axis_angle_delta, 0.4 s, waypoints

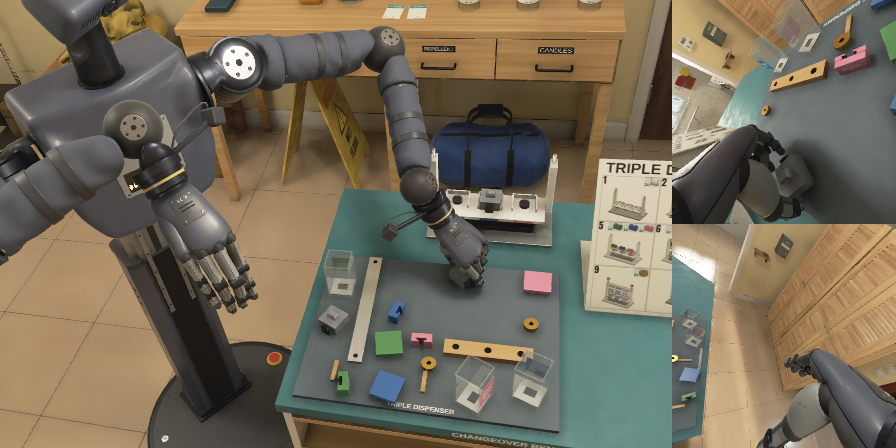R 484 -58 445, 0 0 -100, 100 0 0, 96, tips 15 -12 123, 21 106 124, 4 106 125, -13 107 122, -28 104 102. L 475 433 35, -3 26 -96, -100 6 5, 41, tips 15 -8 124, 15 -85 126, 6 -43 74, -10 -40 66, -21 -39 60. Base. Camera 1115 -274 1123, -60 39 -70, 63 77 -12

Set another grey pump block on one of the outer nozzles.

right position: 0.0 0.0 0.0
left position: -0.1 0.0 -0.2; rotation: 0.07 1.00 -0.02 0.3; gripper: 3.3; thumb: 0.0 -0.5 0.0; index: 0.0 1.0 0.0; middle: 0.0 0.0 -0.1; ring: 0.0 0.0 0.0; little: 0.0 -0.1 -0.1
base: 0.0 0.0 0.0
